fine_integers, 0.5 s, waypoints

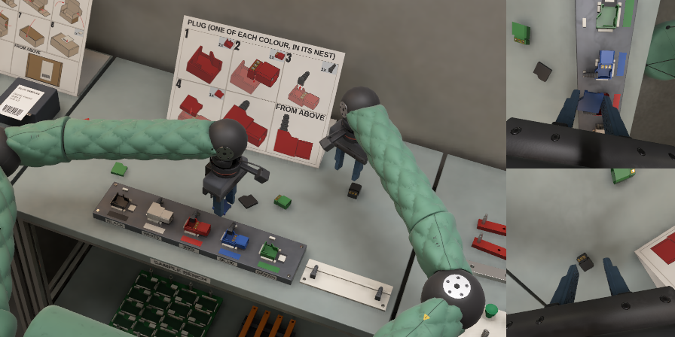R 953 -187 90, 0 1 -100, 36 93 1, 40. L 721 38 106, 0 0 -100, -98 21 0, 35. Base. Camera -426 -402 1532, 65 21 -73, 36 -93 5
95257,-18702,9010,-5740,-30860,-102,4036,72145,3794,10609,-19713,24393,10,3497,0,0,0

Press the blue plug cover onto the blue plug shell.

97330,-21499,4790,-343,-31450,19,4036,69651,43,6483,-21633,22745,44,2288,-3,4,5
